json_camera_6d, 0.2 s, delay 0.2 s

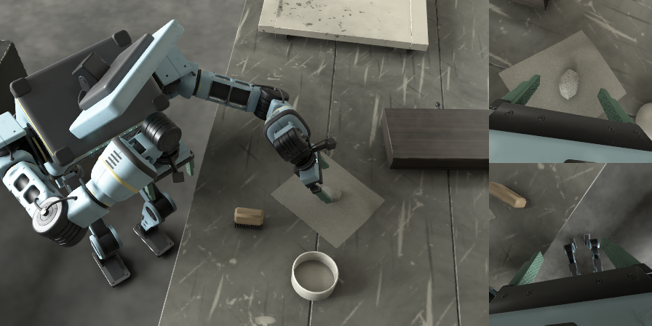R -190 51 1380, -1 59 81, -77 51 -38, 110. L 236 56 1538, 55 50 67, -1 81 -59, 110. Camera 1347, 1 -59 -80
{"right": {"position": [-0.190, 0.051, 1.380], "rotation": [0.633, 0.625, -0.456, -0.774, 0.508, -0.379], "gripper": 0.110}, "left": {"position": [0.236, 0.056, 1.538], "rotation": [0.833, -0.318, -0.452, -0.014, 0.806, -0.592], "gripper": 0.110}}

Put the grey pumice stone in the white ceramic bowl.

{"right": {"position": [-0.190, 0.052, 1.380], "rotation": [0.634, 0.626, -0.455, -0.774, 0.507, -0.380], "gripper": 0.110}, "left": {"position": [0.242, 0.071, 1.554], "rotation": [0.833, -0.317, -0.452, -0.013, 0.807, -0.590], "gripper": 0.080}}
